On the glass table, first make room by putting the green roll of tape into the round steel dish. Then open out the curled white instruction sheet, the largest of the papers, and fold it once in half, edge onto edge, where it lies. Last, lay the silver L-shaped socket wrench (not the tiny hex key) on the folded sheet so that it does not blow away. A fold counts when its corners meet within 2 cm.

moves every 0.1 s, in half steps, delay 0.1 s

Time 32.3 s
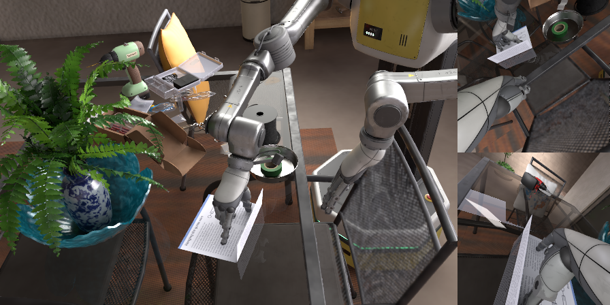C537 R492710441504600497444500417075t509489633i516612634m507547580r489543571e522641546 L570679434549587498587451498038t530395601i528347608m505335610r481344605e651611441

R570506491498484500500
R577504489498482500500
R575506489500482498500t500502501
R577506489500482498500
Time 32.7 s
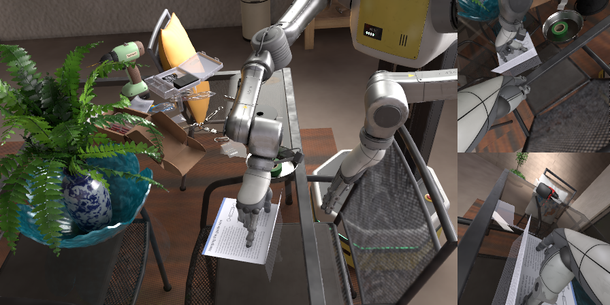C537 R507709438504600497454499411075t509489632i516613634m507547580r489543571e520642548 L570678434549587498587451498038t530395601i528347608m505335610r481344605e651611441

R577504489500482500500
R575506489500482500500
R573506489498482498500 L496504500
R562506491498486498500 L490512496500500498500
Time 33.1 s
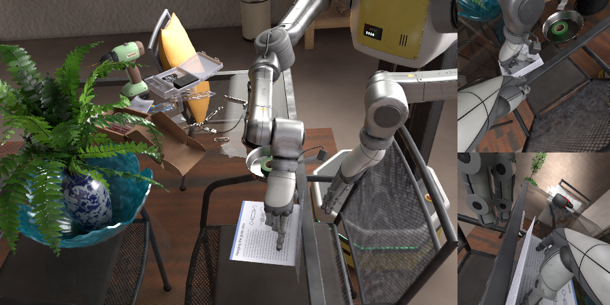C537 R523710436504600498466500406074t509490633i516612634m507547580r489543571e522643547 L570679434549587498587451498038t530395601i528347608m505335610r481344605e651611441

R546506492500490498500 L486522491
R524506495500494500500 L488532492
Rt500502500 L498538496
L510550500
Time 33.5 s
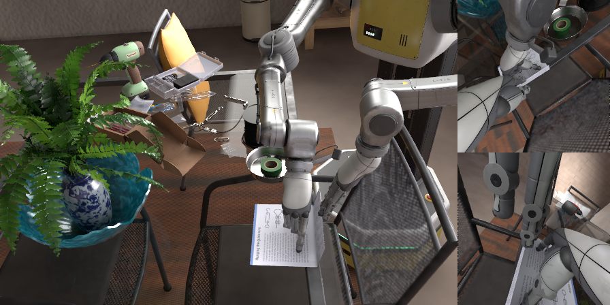C537 R531710434504600499473500404074t509490633i516612634m507547580r489543571e525643545 L568683432550586499586450498038t530395601i528347608m505335610r481344605e649613441

Ri501499500 L520560501
L528564499
L532562497
Rt500503501 L520562499e518522499
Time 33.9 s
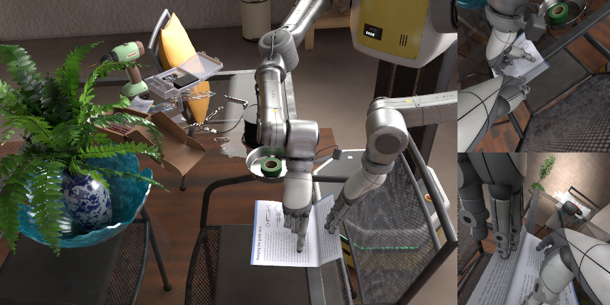C537 R532710434504600498473500404075t509489632i517613634m507547580r489543571e524643545 L573695432550586499586450497038t530395601i528347608m505335610r481344605e652618440

L504562500
Rt500504500 L492550502
Rt501505501i500497501 L492538500
Ri500495502 L494520500
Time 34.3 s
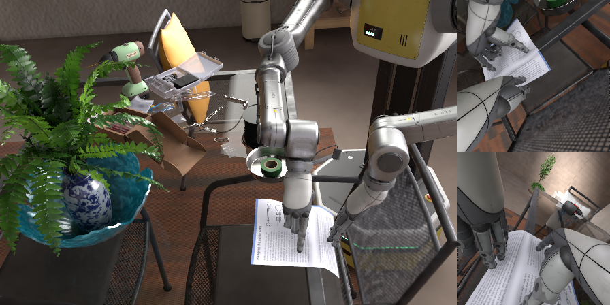C537 R532710434504600498473500404073t509490632i517612634m507547580r489543571e524643545 L575706432550586499586450497038t530395601i528347608m505335610r481344605e653624440

Ri500494502 L498506500
Ri500493502 L508488500
Ri500493501 L518472499
R496504502502500498500i500494501 L526452499500500504500
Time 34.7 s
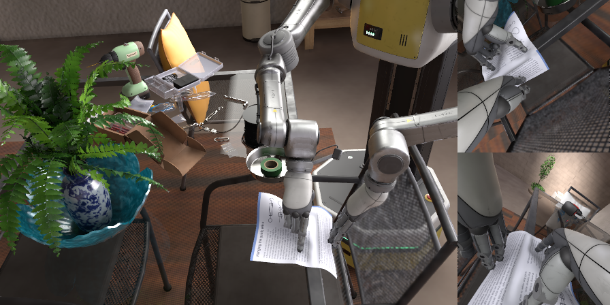C537 R532709434504600498473499404070t509492633i517609635m507547580r489543571e524643545 L576706432550587498586450498038t530395601i528347608m505335610r481344605e653624440

R498504500504500498500i500495501 L526436499502500510500
R498502500506500498500i499495501 L516434501501500520500
R498502500506500498500t500501500i500494501 L500440500501500526500
R496504502t499497500i500495501 L484458499501500528500
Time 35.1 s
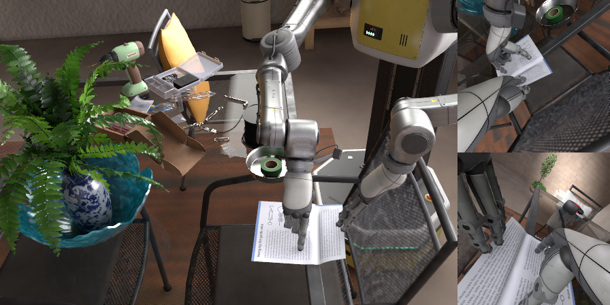C537 R532709434505600501473502404066t509494633i516605636m507547580r489543571e526643544 L580693432540592498592460497038t530395601i528347608m505335610r481344605e664617440

Ri500495501 L472474501503500526500
Rt499497499 L472486501503500520500
Rt500499500 L478492499501500514500
Ri501496501 L486498499500498508500
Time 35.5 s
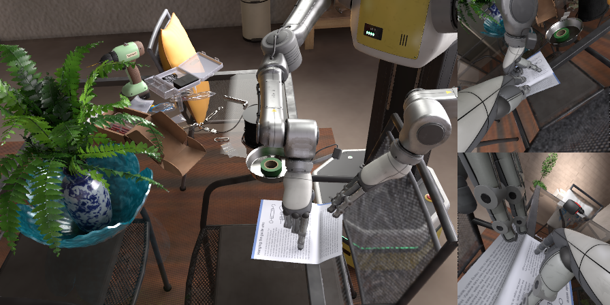C537 R532709434505600501473503404068t509491633i516603636m507547580r489543571e526643543 L575687432524597499597476497038t530395601i528347608m505335610r481344605e670616441

hold
Ri501496501 L498504500500500500500
hold
hold
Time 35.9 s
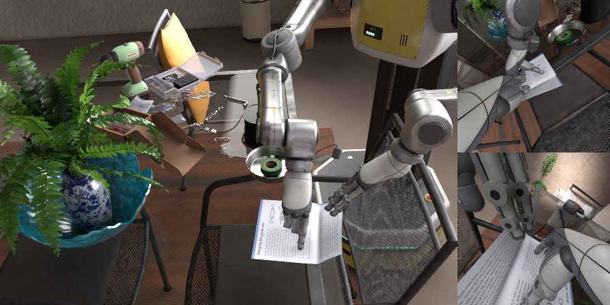C537 R531709434505600501473502404068t509490633i517602637m507547580r489543571e526643544 L574687432521598499598479497038t530395601i528347608m505335610r481344605e671616441

hold
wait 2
Ri500497501
hold
Ri500498500
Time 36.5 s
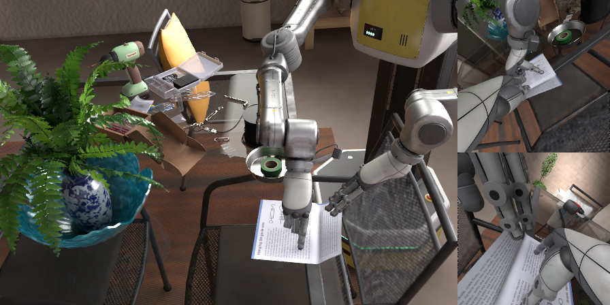C537 R532709434505600501473502404068t509490633i517602637m507547580r489543571e526643544 L574687432521598499598479497038t530395601i528347608m505335610r481344605e671616441

hold
Ri500499500
Ri500499500
Ri500499500
Ri500499500
hold
Ri500499500
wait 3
Ri500498501
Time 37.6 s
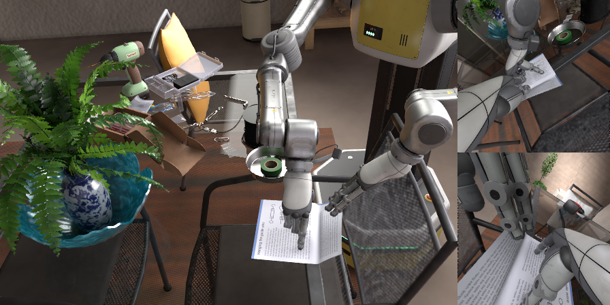C537 R532709434505600501473503404068t509490633i517602636m507547580r489543571e526643544 L574687432521598499598479497038t530395601i528347608m505335610r481344605e671616441

hold
Ri500497501
hold
Ri500498500
Ri500499500
hold
Ri500499500
Ri501500500
hold
hold
Ri500499500
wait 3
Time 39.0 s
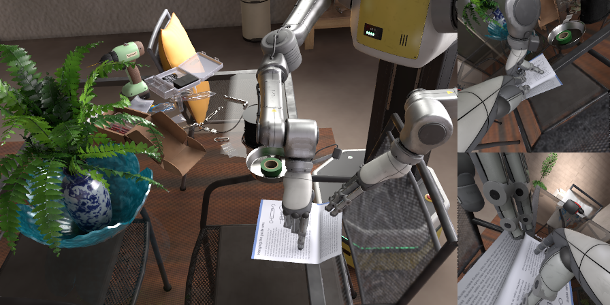C537 R532709434505600501473503404068t509490633i517602636m507547580r489543571e526643544 L574687432521598499598479497038t530395601i528347608m505335610r481344605e671616441

hold
Ri500498501
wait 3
Ri500499500
hold
Ri500500499
Ri500501500
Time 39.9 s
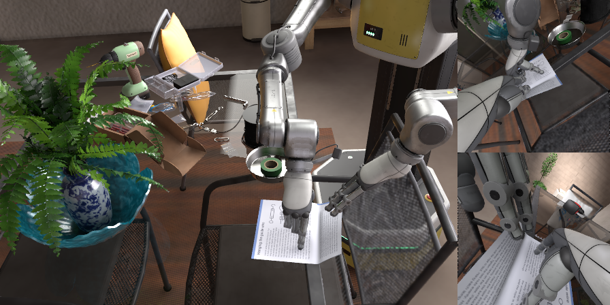C537 R532709434505600501473502404068t509490633i517602637m507547580r489543571e526643544 L574687432521598499598479497038t530395601i528347608m505335610r481344605e671616441

hold
hold
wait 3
Ri500502499
hold
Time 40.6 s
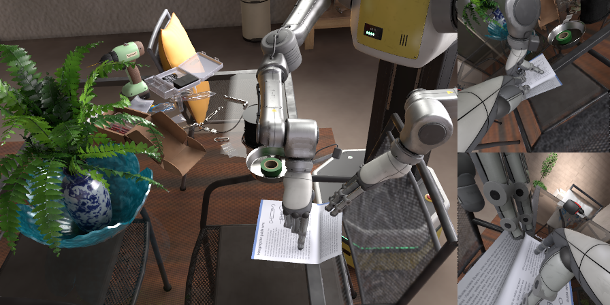C537 R532709434505600501473503404068t509490633i517603637m507547580r489543571e526643544 L574687432521598499598479497038t530395601i528347608m505335610r481344605e671616441

hold
Ri500502500
Ri500501500
Ri500499500
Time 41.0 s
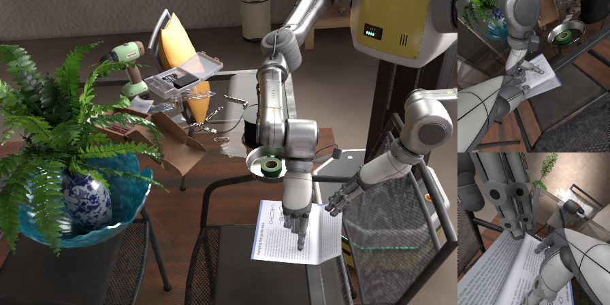C537 R532709434505600501473503404070t509490633i517605636m507547580r489543571e526643544 L574687432521598499598479497038t530395601i528347608m505335610r481344605e671616441

Ri500499500
hold
Ri500498501
hold
Ri500497501
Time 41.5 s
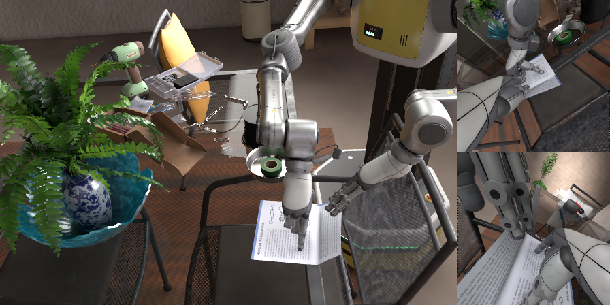C537 R532709434505600501473503404069t509490633i516604636m507547580r489543571e526643544 L574687432521598499598479497038t530395601i528347608m505335610r481344605e671616441

hold
Ri500498500
hold
Ri501499500
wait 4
Ri500498501
Ri500497501
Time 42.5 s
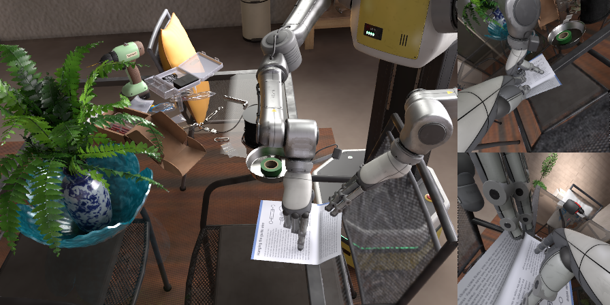C537 R531709434505600501473503404069t509490633i517604636m507547580r489543571e526643544 L574687432521598499598479497038t530395601i528347608m505335610r481344605e671616441

hold
Ri500498500
hold
Ri500499500
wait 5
Ri500498501
hold
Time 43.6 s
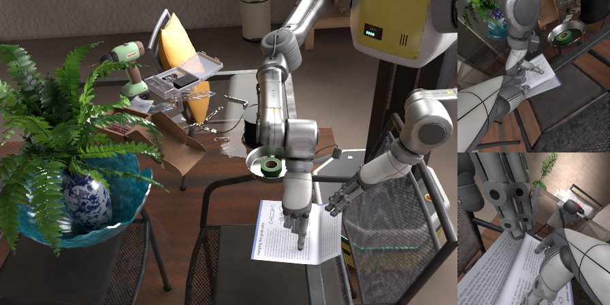C537 R532709434505600501473503404069t509490633i517604636m507547580r489543571e526643544 L574687432521598499598479497038t530395601i528347608m505335610r481344605e671616441

hold
hold
Ri501500500
Ri501501499
Ri501503499
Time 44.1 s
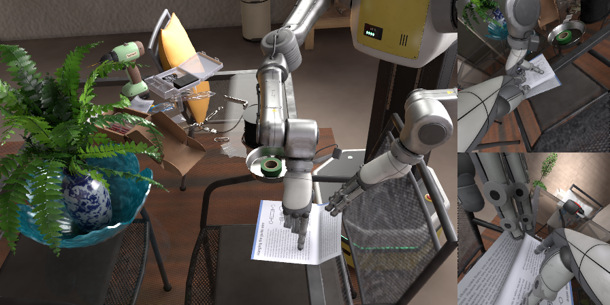C537 R532709434505600501473503404069t509490633i516603637m507547580r489543571e526643544 L574687432521598499598479497038t530395601i528347608m505335610r481344605e671616441

Ri500503499
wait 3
Ri500499500
hold
hold
Ri500498501
Ri500497501
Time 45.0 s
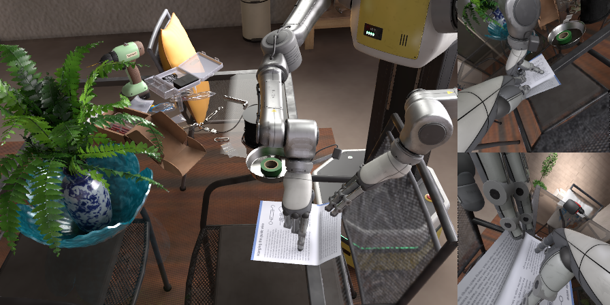C537 R532709434505600501473503404070t509490633i517606635m507547580r489543571e526643543 L574687432521598499598479497038t530395601i528347608m505335610r481344605e671616441

Ri500496501
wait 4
Lt500501501i501498497
Ri500497501 Lt496514513i500504504m500504504r500501501
Lt489547532i498517515m501518515r502508508
Lt483583534i497527521m502531520r504517515
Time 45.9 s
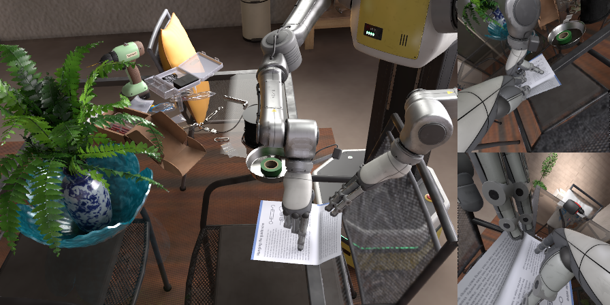C537 R532709434505600501473503404069t509490633i517605636m507547580r489543571e526643544 L574687432521598499598479497040t530398604i529350610m505335611r481344606e671616441

Lt483593518i497527516m502541518r506526518
Ri500498500 Li498520510m501533510r505531517
Li499511504m500520504r503518509
Ri500499500 Lt498515496i500503501r502515505
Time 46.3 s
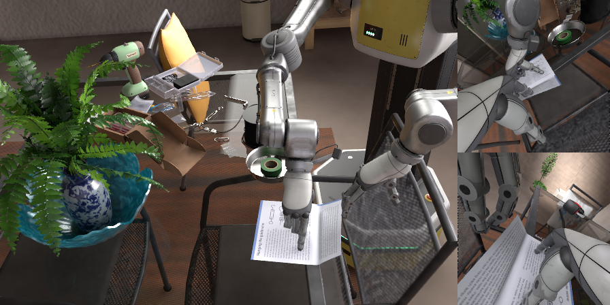C537 R532709434505600501473503404069t509490633i516604636m507547580r489543571e526643544 L574687432521598499598479497097t511495637i525384634m507379634r487372626e671616441

hold
hold
hold
Lt500501500
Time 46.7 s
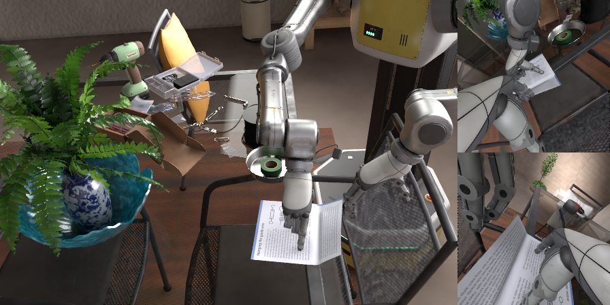C537 R532709434505600501473503404070t509490633i516605636m507547580r489543571e526643544 L574687432521598499598479497104t509509633i525387635m507387635r489387631e671616441

R496502502t501505501i500496501 L496502500t501493501i500506501m500503500r500504500
R496494502t501507501i500496500 L492506500500502504500t502490501i500509501m500507500r500507500
R494484504i500497499 L486508499502502506500t502488501i500511500m500510500r500510500
R488472508496502500500t501504500 L480510497502502510500t502489500i500510500m500511500r500510500
R475472513490504500500t501503499i500498499e469498519 L476512497502504512500t502489500i500510500m500510500r500511500
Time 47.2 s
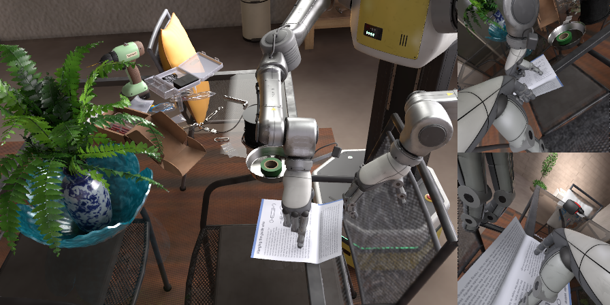C537 R531707434505600502473503404061t510497634i516601636m507547580r489543571e525642544 L573688432519598500598481496088t510500634i525397636m506394635r489394631e671617441

R461484522486504499500t501503500i500495500e457506532 L470516497501506514500t502489500i500510500m500510500r500510500e504510500
R453496528482506499500t501504500i500494500 L468520497501506516500t501494500i500510500m500511500r500511500
R449500532480506499500t501505500i500494500 L466520495501506518500t501496500i500504500m500505500r500505500
R449500532478506499500i500494500 L466520495501506520500i500503500m500505500r500505500
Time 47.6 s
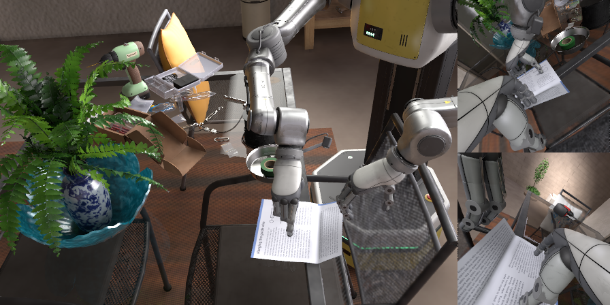C537 R524703438505600492469493405055t510501634i517596635m507547580r489543571e514642552 L567690431509600500599491492062t512487634i525410635m506408635r489408631e670619441

R449502532480506499500t501505500i500494500 L466520495501506520500t500498500i500502500m500501500
R451500530480506501500t501505500i500494500 L468520495501506518500t500489499i500507499m500504499
R453500530480506501500t501505500i500495500 L468518497501506518500t500499500i500501500m500502500
R457502526482506499500t501505500i500495500 L472518497501506516500
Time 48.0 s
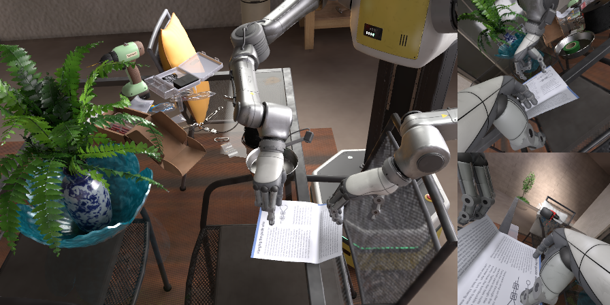C537 R514702444503597476465479409044t511507634i517589635m507547580r489543571e504644565 L559694430495600501599505488054t513483634i525415635m506412635r489413631e669625441

R461502522484506499500t501504500i500495500 L476516497501504514500
R469504517488504500500t501504500i500495500 L482512495502504510500
R477502513492502500500i500495500 L486510497502502506500
R484502507496502500500t501503500i500495500 L490506500500502504500
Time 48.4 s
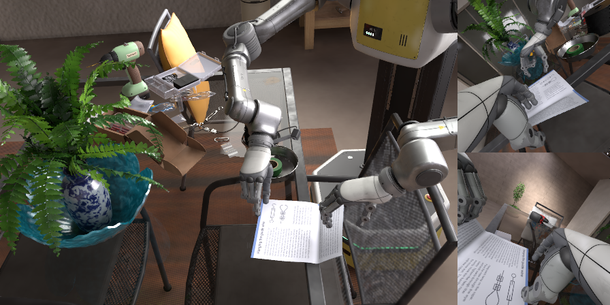C537 R506701448502593464462468413036t512513634i517582635m507547580r489543571e498647574 L554697429485599503598515484054t513484634i525414636m506413635r489413631e667629441

Ri499496500 L494504502
Rt501503500i500496500
R498504500t501504500i500495500
Rt501504500i500495500
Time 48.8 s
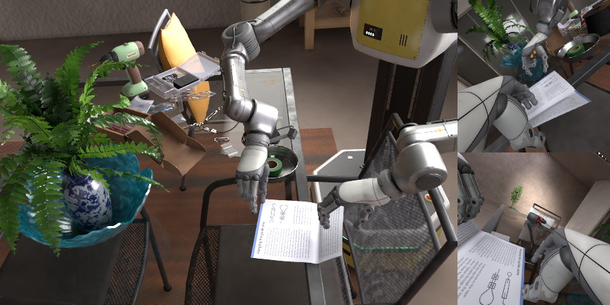C537 R505701449502593463461466414030t513516634i516577635m507547580r489543571e497648575 L553697429483598503597517483054t513484634i525414636m506413635r489413631e667630441

Rt501504500i500495500
Rt501504500i500495500
Rt501504501i500495500 L498502502
Rt501504501i500495500
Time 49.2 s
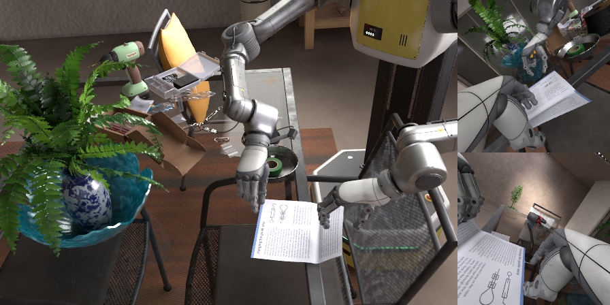C537 R505702449502593463461466414022t514521634i517571635m507547580r489543571e497648575 L553697429483598503597517483054t513484634i525414636m506413635r489413631e667630441

Rt501504500i500495500
Rt501506500i500495500
Rt501506500i501495500
Rt501505500i501495500
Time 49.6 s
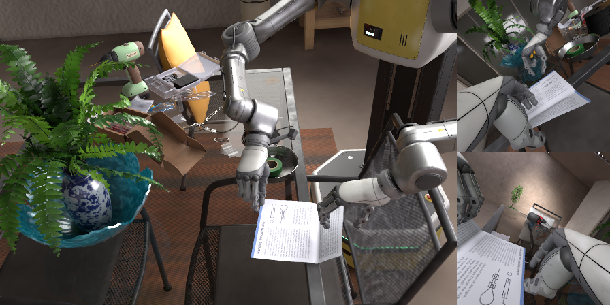C537 R505702449502593463461466414014t515526634i517565636m507547580r489543571e498648575 L553697429483598503597517483054t513484634i525414636m506413635r489413631e667630441

Rt501505500i501495500
Rt501505500i500495500
Rt501505500i500495500
Rt501505500i500496500
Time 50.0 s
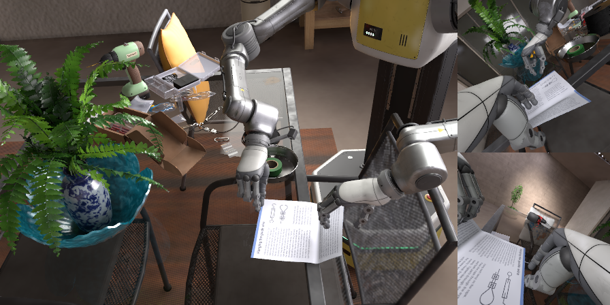C537 R505702449502593463461466414004t516533634i518559636m507547580r489543571e498648575 L553697429483598503597517483054t513484634i525414636m506413635r489413631e667630441

Rt501505500
R498504500t501505500 L498502502t500499500i500502500m500502500r500502500
R496518498498502500500t501505500 L500502502t501495500i500505500m500505500r500505500
R496532494498504500500t501505500 L502506502t501492500i500508500m500508500r500508500
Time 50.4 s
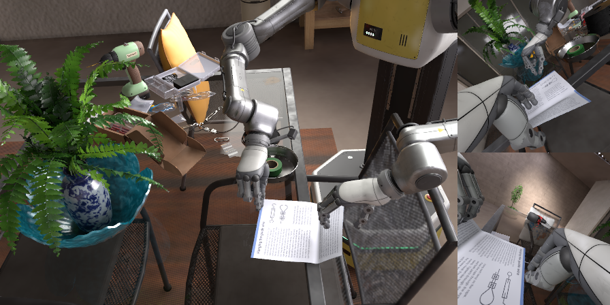C537 R505702449502593463461466414000t517539634i518555636m507547580r489543571e498648575 L553697429483598503597517483054t513484634i525414636m506414635r489413631e667630441

R498536496t501505500 L494522502t502490500i500510500m500510500r500510500
R498532498t501505500i500499500 L484538501500502500500t502490500i500511500m500511500r500511500
R496522500t500504498i501494498m500500499 L472538503t501491500i500511500m500511500r500511500
Rt500504498m500500497r500500497 L462524506500502498500t501492501i500506500m500505500r499505500
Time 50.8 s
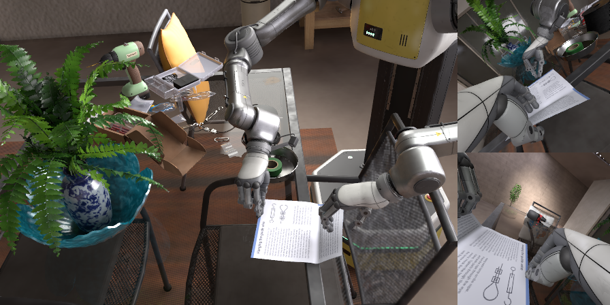C537 R504708449501592462460466415000t517543635i518557636m507547580r489543571e500652574 L552701429483598503597517483032t515474634i525426636m506425635r489425631e665633441

Rt501506498i502491497m500500497 L458498506498500494500t500498501i500504500m500505500r499504500
Rt501513496i502487495m500500496r500500497 L458478508496500490500t500497500
Rt502516495i503484494m500500497r500500497 L458470508497500486500t500497499i500504500r500505500e456472496
Rt502517495m500500497r500500497 L458474508497500482500t500498500i500501500r500501500
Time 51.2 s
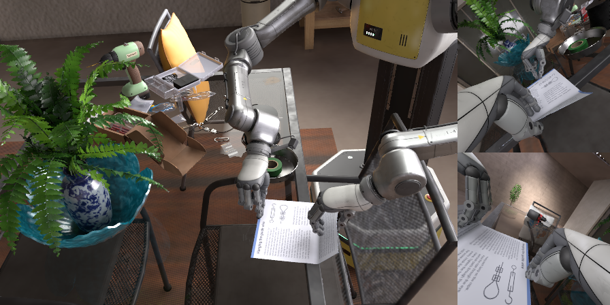C537 R504708448501592462460465415000t517543635i518553635m507547577r489544568e500652574 L545701430487599503597513482019t515468635i525433636m506433635r488432631e657634441

Rt502517495m500500497r500500497 L460482508497500482500t500499500
Rt502517494m500500497r500501497 L464488507497500486500
Rt502517494i503484493m500500497r500501497 L478496503498500492500
Rt502516494m500500497r500501497
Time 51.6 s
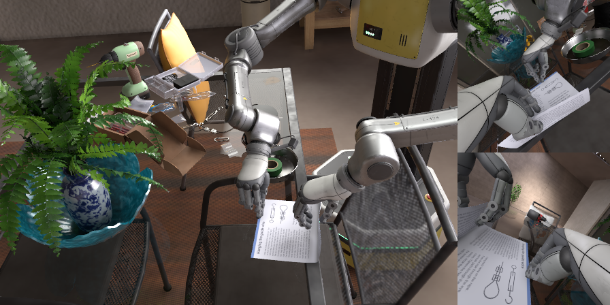C537 R504708449501592462460465415000t517544635i518554635m507547573r489544564e500652574 L537697432499600500598501482015t516466634i525434636m506434635r488433631e645629441

Rt502516494i503483493m500500497r500501498
Rt502516494m500501497r500501498
R498504500t502516494r500501499
Rt502515495m500501499r500501499
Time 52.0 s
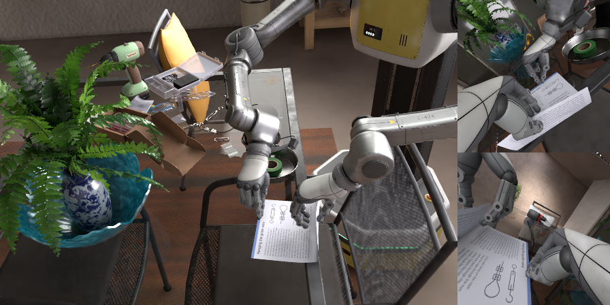C537 R504708449501592462460466415000t518545634i519555636m507548568r489546561e500652574 L536697432500600500598500482015t516465634i525434636m506434635r488433631e644629442

Rt501515495
Rt501515495
Rt501515494
Rt501515494
Rt501515494
Rt501515495
Rt501515495
Rt501515495
Rt501515494
Rt501515494
Rt501515494
Rt501515495
Rt501515495
Rt501515495
Rt501515494
Rt501515494
Rt501515494
Rt501515495
Rt501515495
Rt501515495
Rt501515495
Rt501515494
Rt501515494
Rt501515494
Rt501515495
Rt501515495
Rt501515495
Rt501515495
Rt501515494
Rt501515494
